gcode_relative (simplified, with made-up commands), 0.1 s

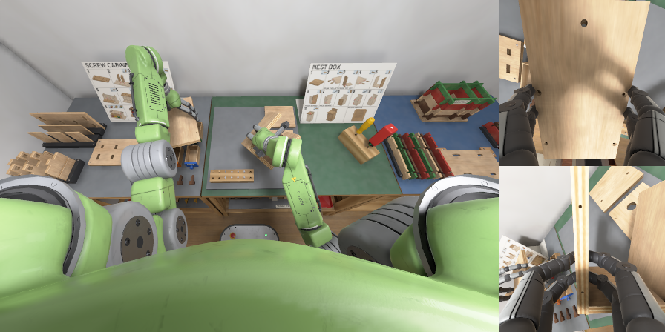R 470 -30 243, 67 26 -69, -36 -70 -61, 8, tips 18 -11 145, 18 12 145, -18 12 145, -18 -12 146. L 573 302 222, 1 -1 -100, 29 -96 1, 126, tips 19 74 146, 18 -75 145, -18 -75 145, -18 74 146. Base. Head 0 65. Camera 95 1 786, 42 0 -91, 0 -100 0

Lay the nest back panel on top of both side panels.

T1 G91 G1 X6.4 Y10.1 Z-5.4 A-2.8 B3.2 C2.5 S0.0
T2 G91 G1 X-0.2 Y0.5 Z-0.1 A-0.1 B0.0 C-0.2 S118.6
